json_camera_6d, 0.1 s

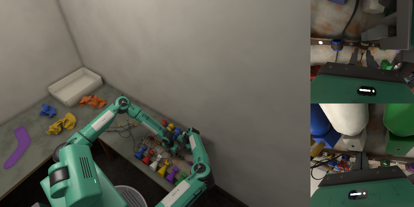R 163 358 1170, -50 71 50, 77 63 -11, 2. L 130 385 1142, 23 77 59, 79 21 -58, 26. Base. Camera 1145, 1 -65 -76
{"right": {"position": [0.163, 0.358, 1.170], "rotation": [0.392, -0.331, 0.859, 0.771, 0.627, -0.110], "gripper": 0.002}, "left": {"position": [0.130, 0.385, 1.142], "rotation": [0.573, -0.600, 0.558, 0.786, 0.211, -0.581], "gripper": 0.026}, "base": [0.000, 0.000, 0.000]}

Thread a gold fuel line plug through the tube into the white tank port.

{"right": {"position": [0.163, 0.358, 1.170], "rotation": [0.391, -0.331, 0.859, 0.771, 0.627, -0.110], "gripper": 0.000}, "left": {"position": [0.128, 0.380, 1.137], "rotation": [0.560, -0.641, 0.525, 0.787, 0.213, -0.579], "gripper": 0.026}, "base": [0.000, 0.000, 0.000]}
